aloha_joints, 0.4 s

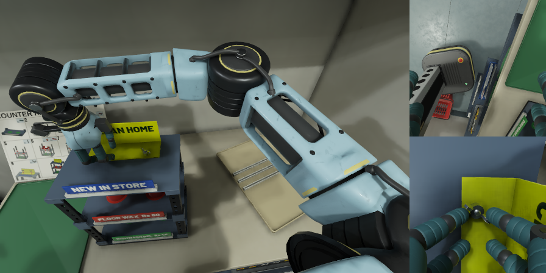R joints 104 6 -97 74 -89 89 -90, 534 7 1209, 22 -11 -97, 89 -38 24, 16, tips 18 -16 131, 19 16 131, -19 16 131, -19 -16 131. L joints 117 104 -117 124 -91 91 13, 333 402 1121, -1 -9 -100, 99 -17 0, 112, tips 19 66 131, 19 -66 131, -19 -66 131, -19 66 131. Torso joints 872. Base. Head -32 44. Camera 123 -41 1576, 61 -38 -70, -53 -85 0
[2.040, 1.806, -2.048, 2.171, -1.583, 1.592, 0.222, 1.00, 0.019, 0.066, 0.131, 0.019, -0.066, 0.131, -0.019, -0.066, 0.131, -0.019, 0.066, 0.131, 1.818, 0.113, -1.697, 1.298, -1.555, 1.559, -1.566, 0.14, 0.018, -0.016, 0.131, 0.019, 0.016, 0.131, -0.019, 0.016, 0.131, -0.019, -0.016, 0.131, 0.872, 0.000, 0.000, 0.000, -0.557, 0.770]

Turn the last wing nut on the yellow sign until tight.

[2.040, 1.806, -2.048, 2.171, -1.583, 1.592, 0.221, 1.00, 0.019, 0.066, 0.131, 0.019, -0.066, 0.131, -0.019, -0.067, 0.131, -0.019, 0.066, 0.131, 1.793, 0.113, -1.676, 1.252, -1.511, 1.564, -1.423, 0.08, 0.018, -0.012, 0.129, 0.019, 0.010, 0.129, -0.019, 0.011, 0.129, -0.019, -0.011, 0.129, 0.872, 0.000, 0.000, 0.000, -0.557, 0.770]
